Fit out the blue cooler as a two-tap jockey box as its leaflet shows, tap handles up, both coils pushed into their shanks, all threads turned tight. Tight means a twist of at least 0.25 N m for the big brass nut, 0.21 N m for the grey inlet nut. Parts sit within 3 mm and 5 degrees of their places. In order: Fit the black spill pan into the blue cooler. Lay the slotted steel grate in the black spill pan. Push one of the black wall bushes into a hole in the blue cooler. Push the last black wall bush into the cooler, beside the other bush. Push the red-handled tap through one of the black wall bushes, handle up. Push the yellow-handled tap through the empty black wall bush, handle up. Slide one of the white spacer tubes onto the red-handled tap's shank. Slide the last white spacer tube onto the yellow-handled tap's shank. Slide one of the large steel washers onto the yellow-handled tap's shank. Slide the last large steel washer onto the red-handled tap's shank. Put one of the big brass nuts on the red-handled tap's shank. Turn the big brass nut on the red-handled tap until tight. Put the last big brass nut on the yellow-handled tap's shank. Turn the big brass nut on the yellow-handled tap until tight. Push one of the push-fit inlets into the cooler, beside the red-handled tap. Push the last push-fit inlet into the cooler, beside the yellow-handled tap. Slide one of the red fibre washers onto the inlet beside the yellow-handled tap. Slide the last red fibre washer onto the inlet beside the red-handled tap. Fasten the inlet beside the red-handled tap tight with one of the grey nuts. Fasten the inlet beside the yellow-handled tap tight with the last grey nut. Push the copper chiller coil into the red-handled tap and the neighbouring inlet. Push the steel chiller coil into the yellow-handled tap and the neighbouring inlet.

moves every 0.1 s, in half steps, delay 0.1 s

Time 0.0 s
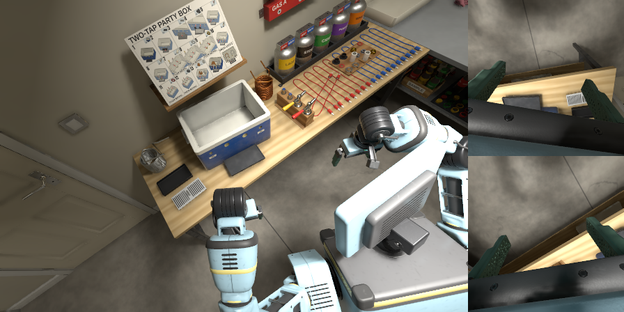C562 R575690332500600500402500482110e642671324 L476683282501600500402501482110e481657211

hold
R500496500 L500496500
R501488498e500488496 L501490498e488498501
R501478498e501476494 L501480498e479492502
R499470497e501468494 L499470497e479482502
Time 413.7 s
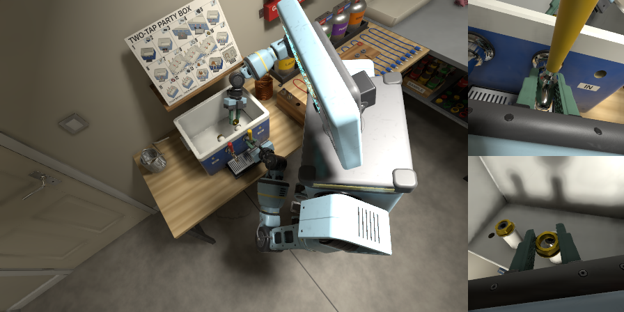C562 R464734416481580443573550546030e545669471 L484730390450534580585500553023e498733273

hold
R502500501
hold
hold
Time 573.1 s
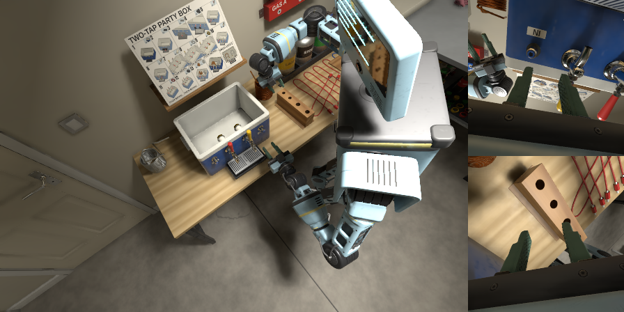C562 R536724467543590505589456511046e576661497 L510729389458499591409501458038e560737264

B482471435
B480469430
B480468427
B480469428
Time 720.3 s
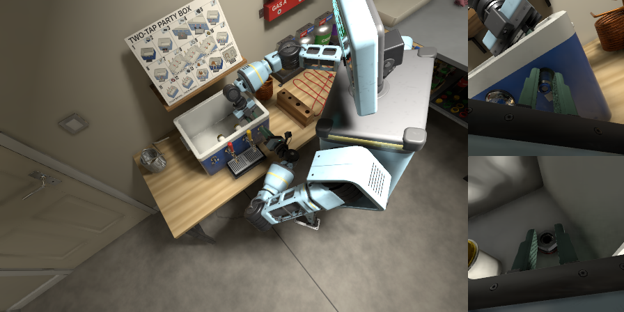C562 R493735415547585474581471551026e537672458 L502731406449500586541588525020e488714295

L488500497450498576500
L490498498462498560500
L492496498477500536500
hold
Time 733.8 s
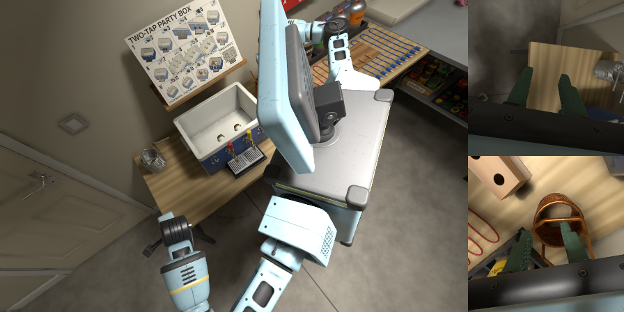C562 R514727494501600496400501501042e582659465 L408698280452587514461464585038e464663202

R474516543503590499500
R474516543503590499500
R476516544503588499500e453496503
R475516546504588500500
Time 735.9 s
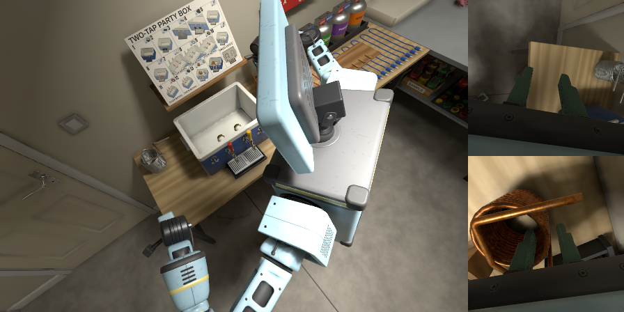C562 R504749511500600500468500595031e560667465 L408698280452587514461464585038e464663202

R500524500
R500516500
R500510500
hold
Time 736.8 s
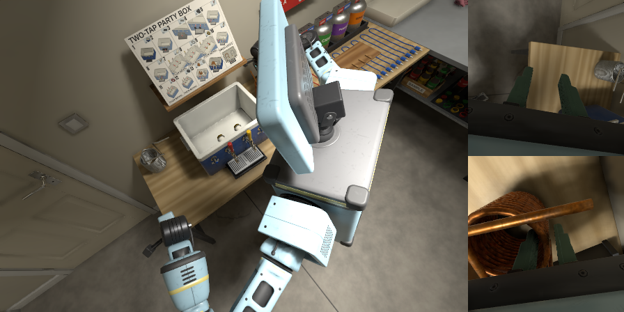C562 R504753511500600500468500595010e558669465 L408698280452587514461464585038e464663202

hold
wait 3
R500492500
R500478500
R500450500
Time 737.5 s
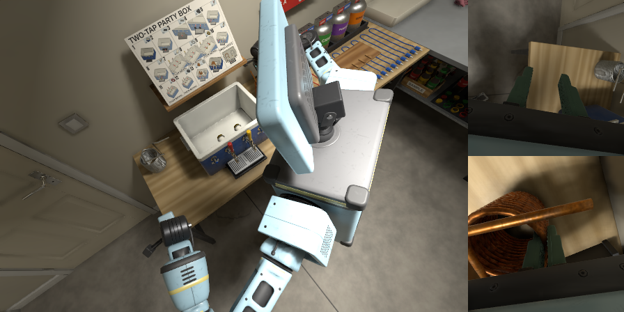C562 R504752511500600500468500595007e559668465 L408698281452587514461465585038e464663202

R500424496500496500500
R502408486499484502500
R508408477498474504500
R511412472499468506500e552468502
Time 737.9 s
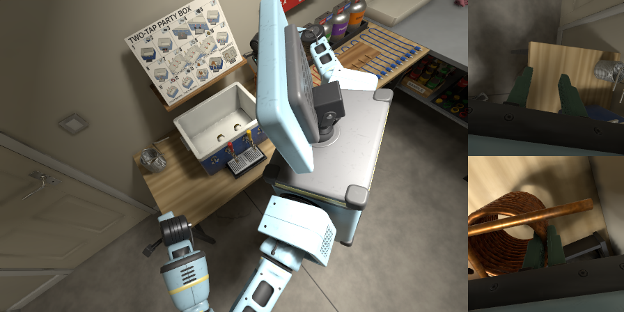C562 R505737509499600501461498592007e568661466 L408698280452587514461464585038e464663202

R510416469499466506500e549472498
R509418467499464506500e546480497
R509420467499464506500e538486498
R508420468499464506500e535488496
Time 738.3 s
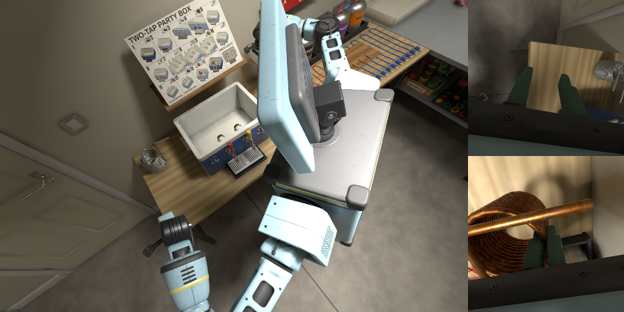C562 R507719503493600501438495579007e578657465 L408698280452587514461464585038e464663202

R508420468500464504500e531486494
R509418467500464504500
R508422464500464504500
R505422460501464503500
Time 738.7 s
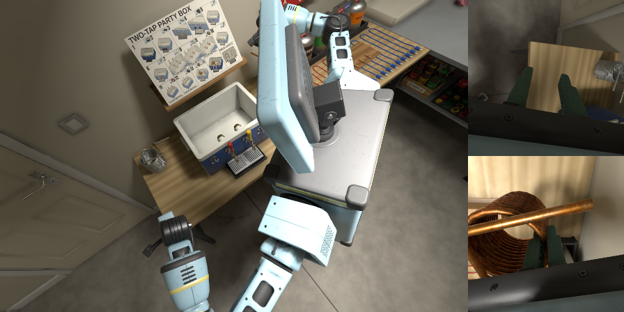C562 R509703496489599500420491559007e585655464 L408698280452587514461464585038e464663202

R502424457500462500500
R497430453501462498500
R494434447503464499500
R488438440503464499500
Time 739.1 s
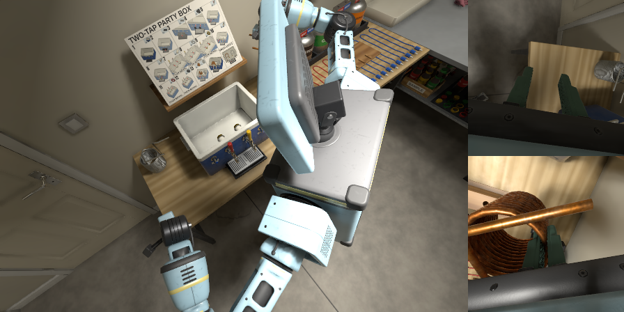C562 R509687487488599498407489534007e585652463 L408698280452587514461464585038e464663202

R483442435503464499500
R479446431503464499500
R478452428503464499500e480476500
R475458425503466499500e474474499
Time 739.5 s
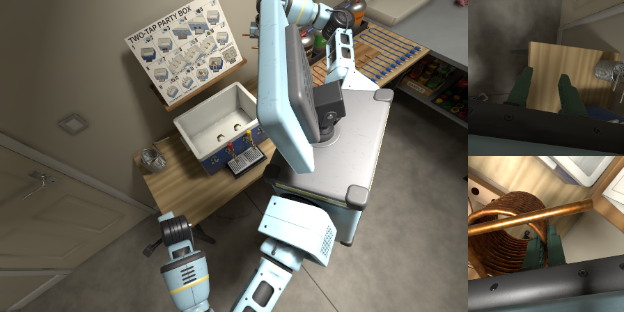C562 R505676473488599498401488508007e582648463 L408698280452587514461464585038e464663202

R471464423501468498500e472472498
R468468421501468498500e466470498
R468472421503470499500e462470496
R466476421503470499500
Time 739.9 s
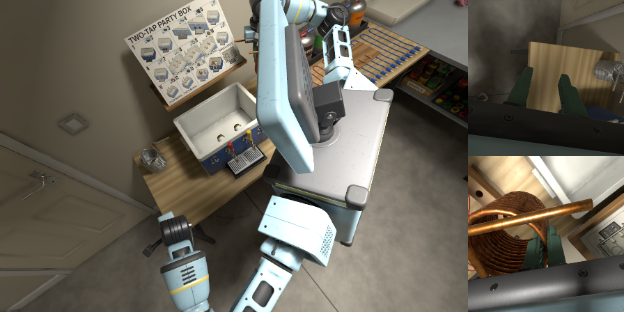C562 R498669456489599496402488483007e575642463 L408698280452587514461464585038e464663202

R465476422504472502500
R463482422503474499500
R463482422503474499500
R464484420503474499500e449466486
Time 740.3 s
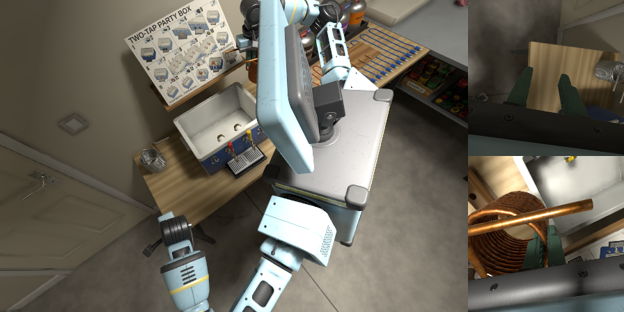C562 R489665437489599496409488461007e564637462 L408698280452587514461465585038e464663202

R463486422504474500500
R463486422504474500500
R461486423504472500500
R458488424503472499500
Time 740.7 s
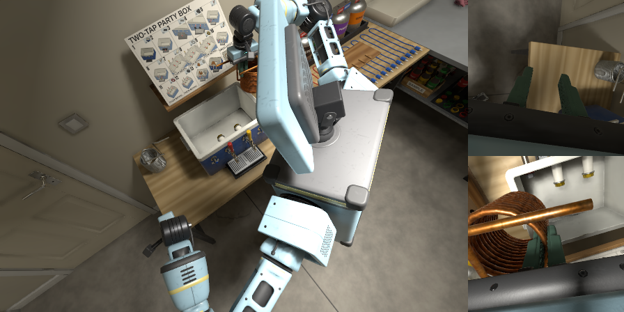C562 R481663420489599496419488443007e552631457 L408698280452587514461465585038e464663202

R458490424502470501500e435474468
R455494425504466502500e434478466
R454496428506464501500e432482462
R451502434504464500500e434486461
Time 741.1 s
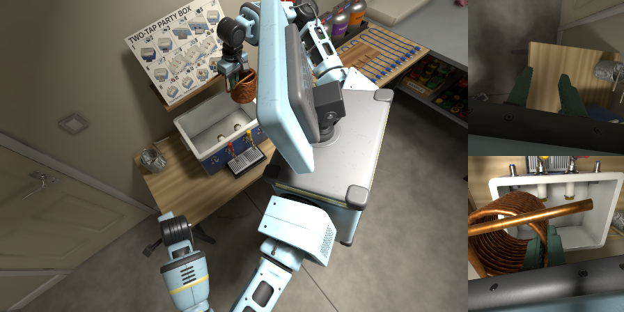C562 R473662406489599495433489427007e537626450 L408698280452587514461464585038e464663202

R452504441504464502500
R455508453504464500500
R458510463504464500500
R459514470504464502500
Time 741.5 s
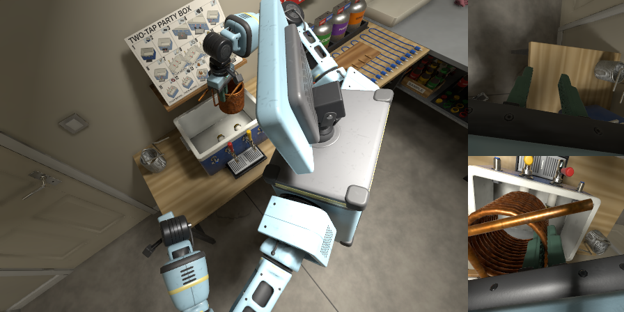C562 R462664394490599494456490411007e525627443 L408698280452587514461465585038e464663202

R459518479504464502500
R459524488504464502500
R460526495504464500500
R463530505505464498500
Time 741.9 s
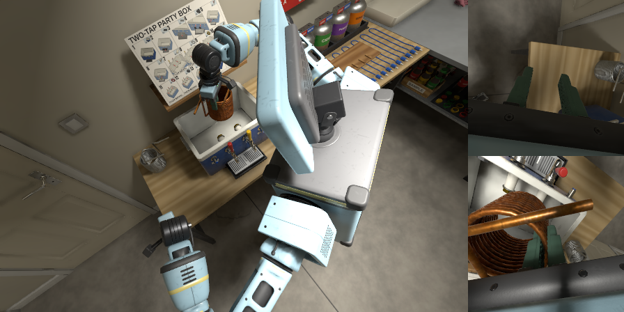C562 R453669390490599493482491402007e517631439 L408698280452587514461464585038e464663202

R464532512505464498500e477518487
R465532515505464498500e476516485
R466532517508464497500e473516481
R466532517508464497500e473518481
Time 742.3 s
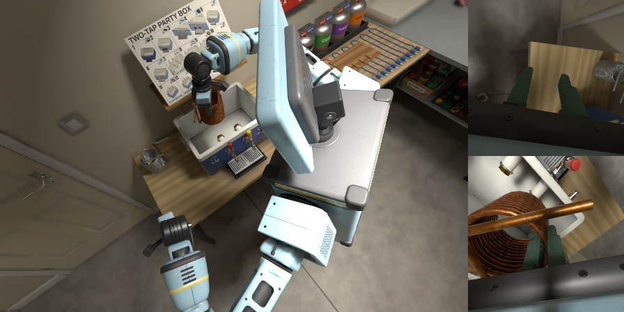C562 R445676393494600493509494401007e512636436 L408698280452587514461464585038e464663202

R466536517508466497500e473522481
R463536518508466497500e473520477
R465538519508464497500e473522477
R465548519508464497500e473526477
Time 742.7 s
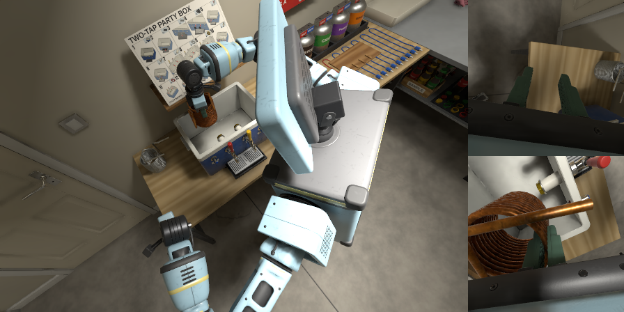C562 R437685397498600496536497407007e506641432 L408698280452587514461464585038e464663202

R467560520508468497500e476530480
R474570519507480499500e483534488
R484580515504490500500e490540498
R492580514e496540505
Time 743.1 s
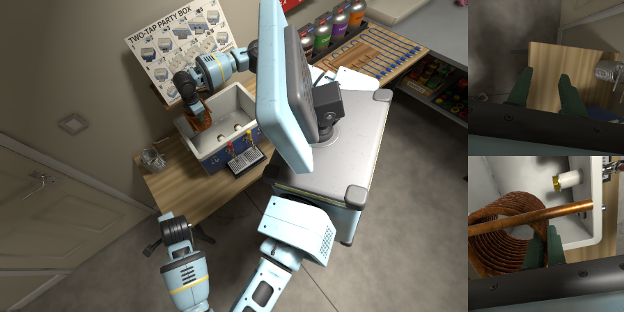C562 R431700401501600500553499416007e502649429 L407698280452587514461464585038e464663202

R492578512e498538505
R493576510e497538503
R493568510e498536499
R496554509e499528497
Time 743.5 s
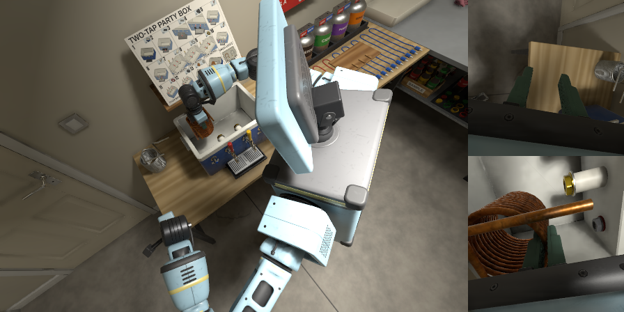C562 R429717403501600500554499416007e501658430 L407698280452587514461464585038e464663202

R497538507e499518497
R499520502e498510499
Re499502502
hold
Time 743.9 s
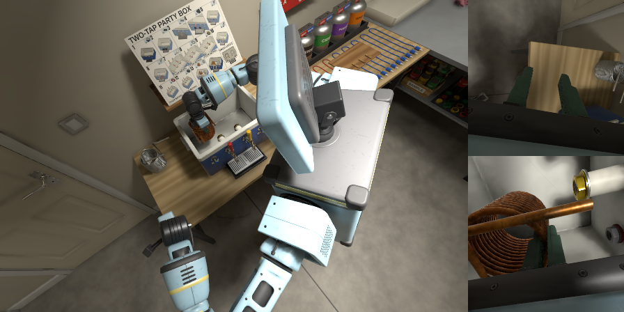C562 R429725404501600500554499416007e500661429 L407698280452587514461464585038e464663202

hold
hold
hold
R495524502503500503500
R492550503504500506500
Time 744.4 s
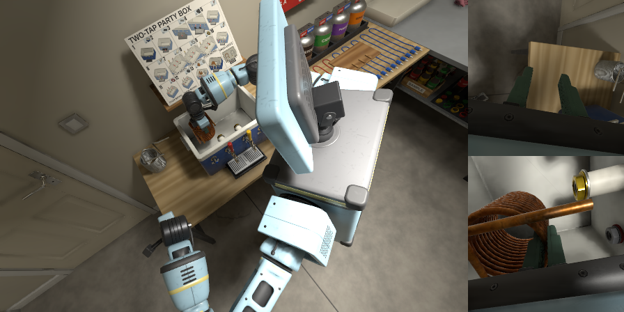C562 R428727404500600500554500416007e500662429 L408698280452587514461464585038e464663202

R494560504504500506500
R494550504
R497548501503500503500e499522493
R501542498e498518495
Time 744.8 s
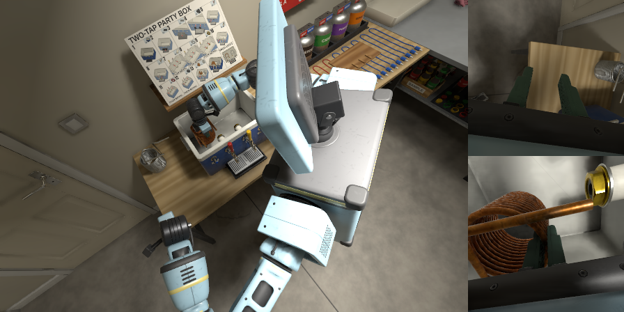C562 R427738405498600501554502416007e500669428 L407698280452587514461464585038e464663202

R501520498e501508498
R500506500501500503500e500502500
Re501496503
hold
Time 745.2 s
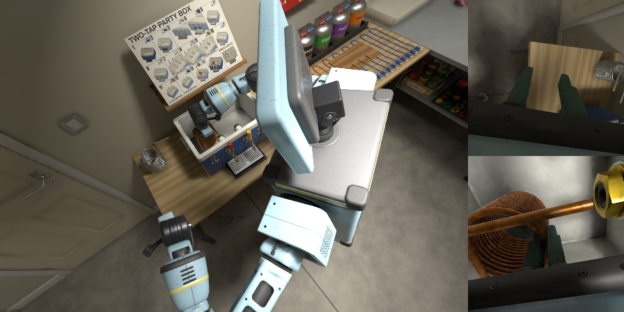C562 R427743405496600501554503416007e500670428 L407698280452587514461464585038e464663202

hold
R500496500
R500498500
R502502501
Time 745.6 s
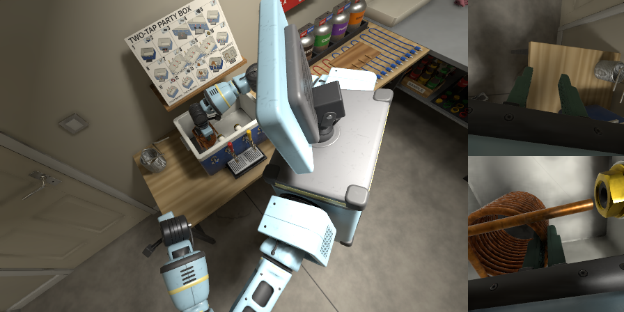C562 R427743405496600501554503416007e500671428 L407698280452587514461464585038e464663202

R500504500
R500504500
R500504500
R502504501
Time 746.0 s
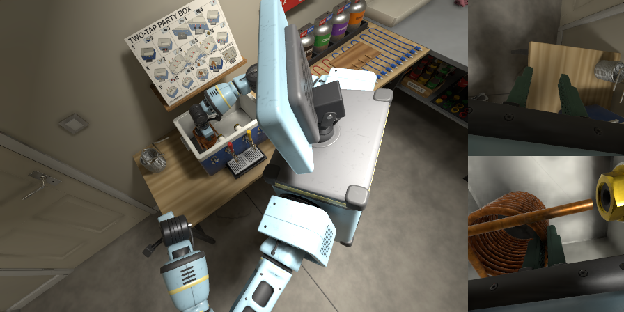C562 R427745405496600501554503416007e500672428 L407698280452587514461464585038e464663202

R503504499
R500504500502502501500
R500504500
R500504500
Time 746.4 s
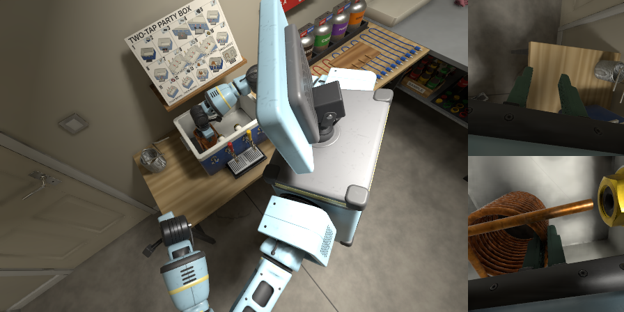C562 R428747405497600501553503415007e500673427 L408698280452587514461464585038e464663202

R500496500
hold
hold
hold
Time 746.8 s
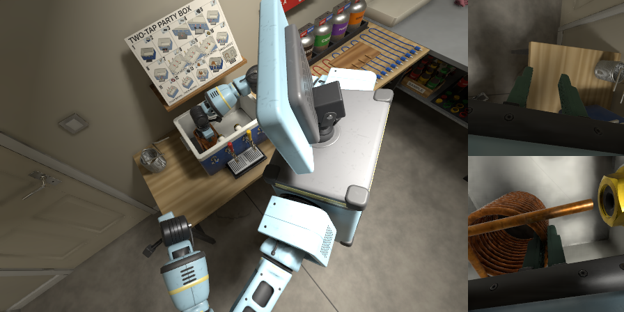C562 R428747405497600501553503416007e500673428 L407698280452587514461465585038e464663202

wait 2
R500496500502500501500
R501496498
R502496495
R503496493
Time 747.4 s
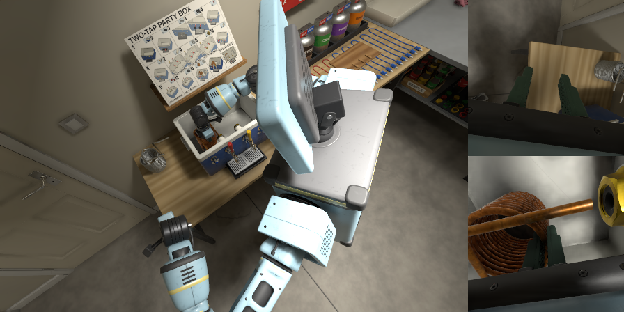C562 R428747404497600502553503416007e500673428 L407698280452587514461464585038e464663202

R504496491
R504496491
R505496489
R505496489
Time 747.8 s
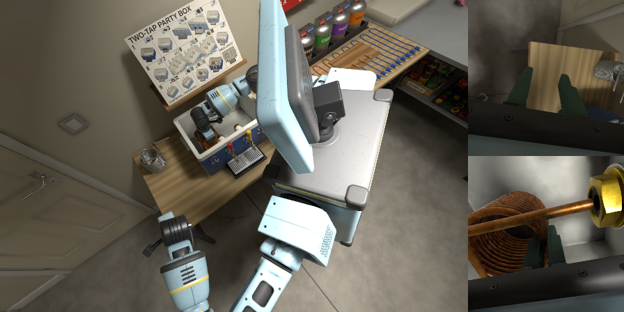C562 R429747402497600502553503415007e500673428 L408698280452587514461464585038e464663202

R506496492
R507496490
R505498489
R503496493
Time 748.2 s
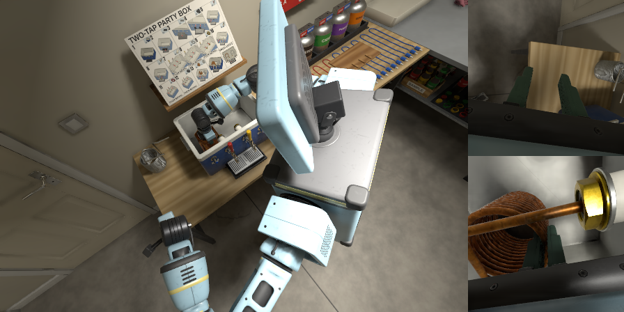C562 R430747400497600501553503416007e501673428 L408698280452587514461464585038e464663202

R502496495
hold
hold
R502496501503500499500
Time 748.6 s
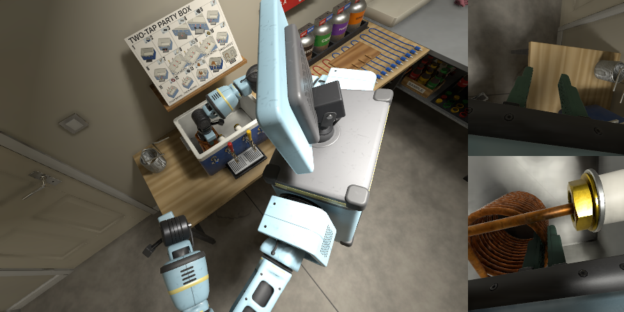C562 R431747399497600501554503416007e501673428 L408698280452587514461464585038e464663202

R502496501505500498500
hold
hold
R500500500503500499520
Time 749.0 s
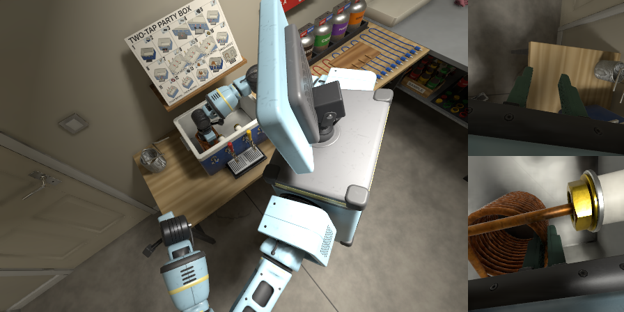C562 R431747399498600502554502416007e500673428 L408698280452587514461464585038e464663202

hold
hold
hold
hold
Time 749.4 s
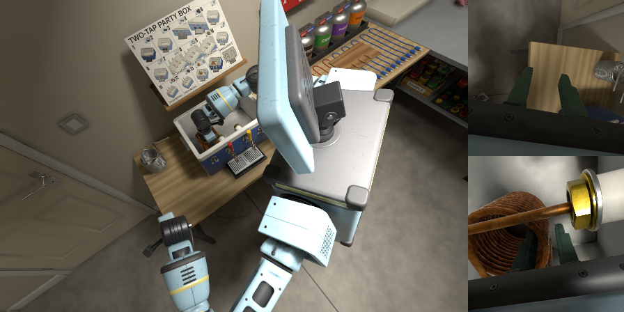C562 R431747399499600503554503416027e500672427 L408698280452587514461465585038e464663202

hold
R500478500
R500454500498500499500
R500430500497500501500
R504418500e507452514
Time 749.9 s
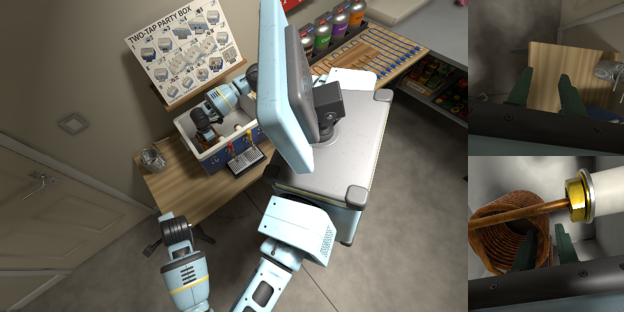C562 R431740399499600502554502416027e501668429 L408698280452587514461464585038e464663202

R512398499e510440518
R521388503500506500500e516438523
R540400523498526499500e535446540
R560416547498550499500e553452557
